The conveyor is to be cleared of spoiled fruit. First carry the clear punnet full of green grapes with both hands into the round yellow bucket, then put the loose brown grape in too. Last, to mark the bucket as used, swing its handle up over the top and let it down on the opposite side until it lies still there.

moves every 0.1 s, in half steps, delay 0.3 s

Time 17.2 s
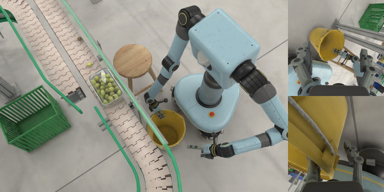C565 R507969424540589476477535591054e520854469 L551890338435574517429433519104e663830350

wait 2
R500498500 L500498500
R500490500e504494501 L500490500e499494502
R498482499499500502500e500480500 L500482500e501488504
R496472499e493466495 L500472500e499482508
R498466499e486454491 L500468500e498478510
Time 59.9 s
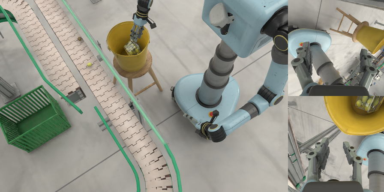C565 R465804483472590467557543570035e521741568 L543834364464579550433441544104e630783379

R408426477515474512500
R408428479515474512500
R411430482515474512500
R413436483515476512500
R409440486516476510500
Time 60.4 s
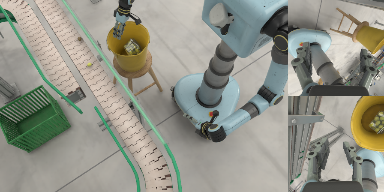C565 R442785476471591471535538585035e509754548 L543834364464579550433441544104e630783379

R403446486518474509500
R399452486520470509500
R398458488523470508500
R407472494523470508500
R419490500523472506500
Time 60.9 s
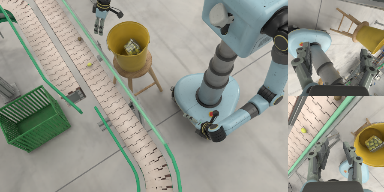C565 R419770472471593476511528595035e492754521 L543834364464579550433441544104e630783379

R440520512524472504500
R454544522525472503500
R462564529527472501500
R466564528525474501500
R480544520516484502500
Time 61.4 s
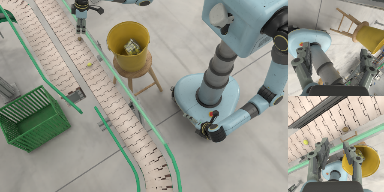C565 R398769472474596488481507598035e482744503 L543834364464579550433441544104e630783379

R491520512508494503500
hold
R501502504
hold
hold
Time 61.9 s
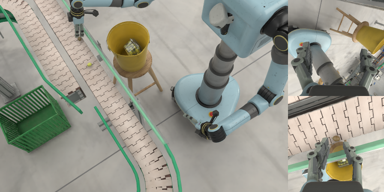C565 R394778475475597496468496595035e481743500 L543834364464579550433441544104e630783379

hold
R499500502
hold
R499500502
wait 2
R496524499501500498500
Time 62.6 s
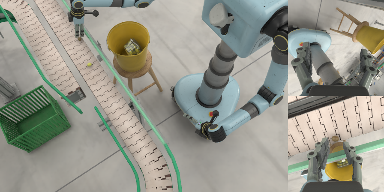C565 R394778476475597496468496595035e481743500 L543834364464579550433441544104e630783379

R491548497501500496500
R489554496500500494500
R491542497
R494530498
R496524499
R498514499
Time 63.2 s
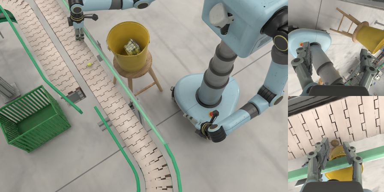C565 R391789475478598496468497595035e480741497 L543834364464579550433441544104e630783379

hold
L500500500
R499504502502500501485
hold
hold
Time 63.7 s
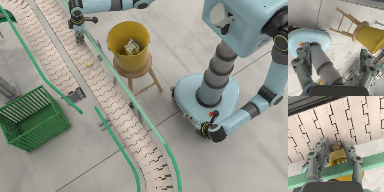C565 R391791475478597496468497595035e480741496 L543834364464579550433441544104e630783379

hold
hold
R501504503500500500495
hold
hold
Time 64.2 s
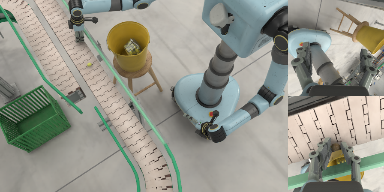C565 R391791475478597496468496595023e480741496 L544834363464579550433441544104e630783379

R503460503
R505422504
R503426503
hold
R503496499
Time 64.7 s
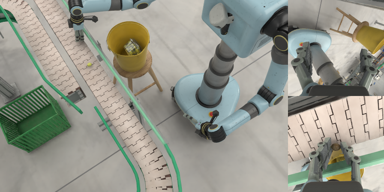C565 R391783475477597496468496595023e480740497 L543834364464579550433441544104e630783379

hold
hold
hold
hold
R500498500
hold
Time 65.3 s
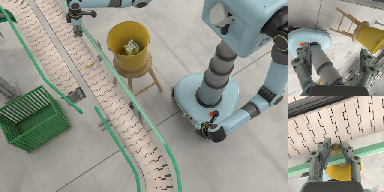C565 R392780475478597496468496595023e480739497 L543834363464579550433441544104e630783379

R501498498
hold
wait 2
R519470511
R540444525
R560444539
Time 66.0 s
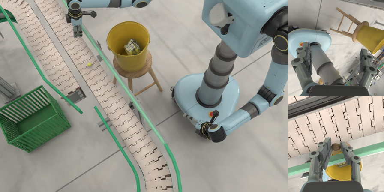C565 R392779475478597496468496595023e480739497 L543834363464579550433441544104e630783379

R571466545501498498500
R583494552501496496500
R594512558503496497500
R601530560503494497500
R600544553503490497500
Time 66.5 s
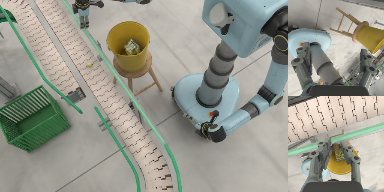C565 R408770485477597497467495594023e486748513 L543834363464579550433441544104e630783379

R586568533504488495500
R568588512504486495500
R556604499506484496500
R551608495505482498500
R550608492504480499500
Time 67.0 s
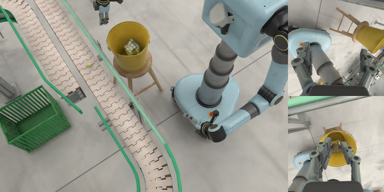C565 R429786494479598498458492591023e501754539 L543834363464579550433441544104e630783379

R548608492506482500500
R545608493507482498500
R540610495507482498500
R529612498504484499500
R519614501504486499500
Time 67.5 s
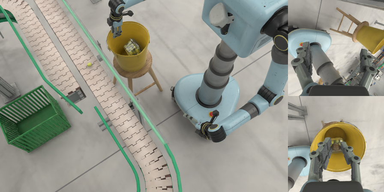C565 R441814493480598500444488582023e515765539 L543834363464579550433441544104e630783379

R509614503504486499500
R504614506506486500500
R502612505504488501500
R502610505504492501500
R504610508
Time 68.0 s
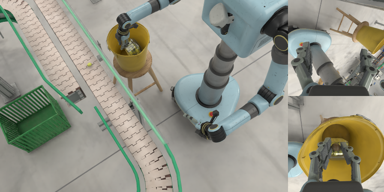C565 R445844493481598502433485573023e525775529 L543834364464579550433441544104e630783379

R503610510
R505606510
R503596510
R502576507
R500558506
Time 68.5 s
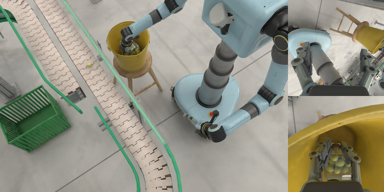C565 R447870495481598503431485571023e524778517 L543834363464579550433441544104e630783379

R501546504
R502536505499500502513
R501520504
hold
hold
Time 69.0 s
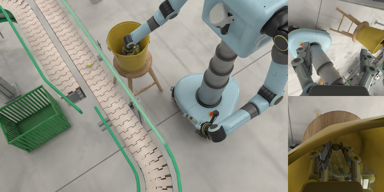C565 R448885496481598503431485571024e516776507 L543834363464579550433441544104e630783379

hold
R500500500
hold
hold
hold
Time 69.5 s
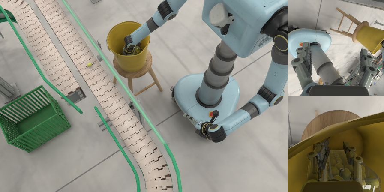C565 R448886497480598503431484571036e515776506 L543834364464579550433441544104e630783379

R497466497
R496432494
R496410494
R498408495
R497400501496502499500
R498394510494502498518
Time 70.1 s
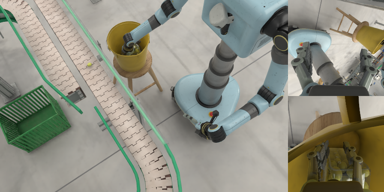C565 R447875496480598503431484571036e523778514 L543834364464579550433441544104e630783379

R499394521491502497500
R495402530487504495500
R490412545483506494500
R486418557481508495500
R481426563476510496500
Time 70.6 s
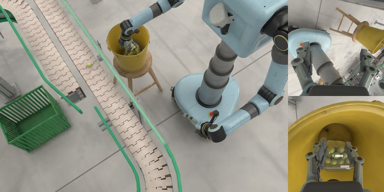C565 R446850499481598498433489573053e526774533 L543834363464578550433441544104e630783379

R479434569474510495500
R474456578475510493500
R471478585474510495500
R468496588476510496500
R468504588478510496500
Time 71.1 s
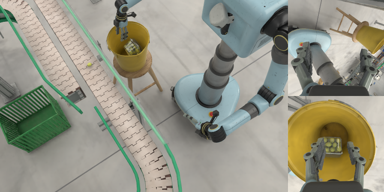C565 R441833515485597480439507579054e520755556 L543834364464578550433441544104e630783379

R467508586478510496500
R471508579477510498500
R482506549485506499500
R493502519
hold
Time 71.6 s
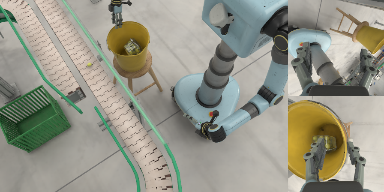C565 R433834537486591461446526580054e513749557 L543834363464579550433441544104e630783379

hold
hold
hold
R506530496500504500500
R511558493500506500500
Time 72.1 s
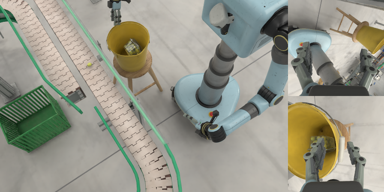C565 R432834540486590459447528580054e512749556 L543834364464579550433441544104e630783379

R514576490500508500500
R514572492502508501500
R516564491502508501500
R514548492502506501500
R507514498509504505500
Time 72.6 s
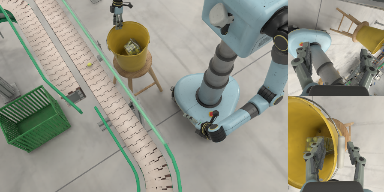C565 R435847538484590460451528583054e511756548 L543834364464579550433441544104e630783379

R504476501516502508500
R506448502521500512500
R507436498522500510500
R510428491519500507500
R513420481515500501500
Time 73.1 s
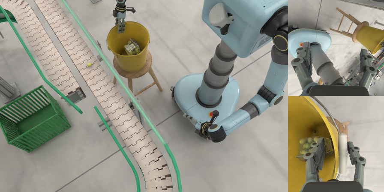C565 R437847538477593472452514587054e518756554 L543834364464579550433441544104e630783379

R521422471510498497500
R525426467507498492500
R527434461506498489500
R529438455508500490500
R531446450508500490500
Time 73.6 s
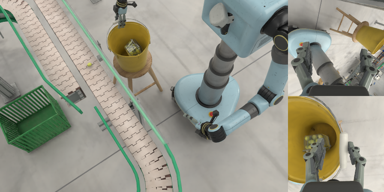C565 R440829533476596482452504587055e520739568 L543834364464579550433441544104e630783379

R532454446508500490472
R533464444505500491500
R531474443505500493466
R527484450503500497500
R521490459503500499500
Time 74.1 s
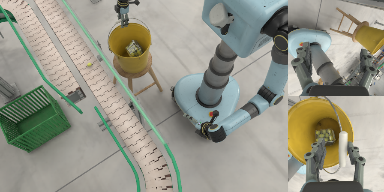C565 R449816519484598490452501588033e515729571 L543834364464579550433441544104e630783379

R513496477
R503498491
R501500498
hold
R503500497
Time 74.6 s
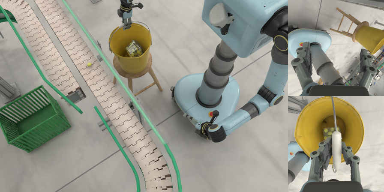C565 R452814512485598492452500588018e517735568 L543834364464579550433441544104e630783379

R517498476501500504500
R534498453500502506510
R544502437498502510500
R541508434500502513519
R537522435500500511500
